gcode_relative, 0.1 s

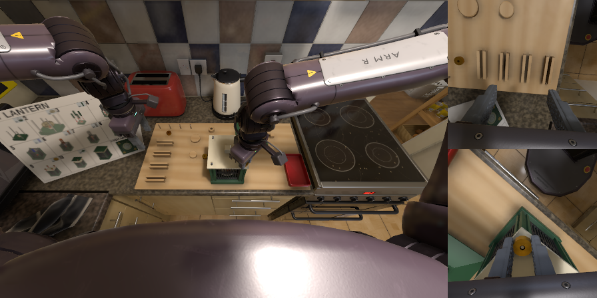R 352 -69 190, 0 0 -100, -71 70 0, 22. L 432 272 223, 0 0 -100, -100 0 0, 66. Base. Head 0 57. Camera 125 1 629, 54 0 -84, 0 -100 0

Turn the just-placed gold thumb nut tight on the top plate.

T1 G91 G1 X0.0 Y0.0 Z0.0 A0.2 B-0.2 C-6.2 S34.3
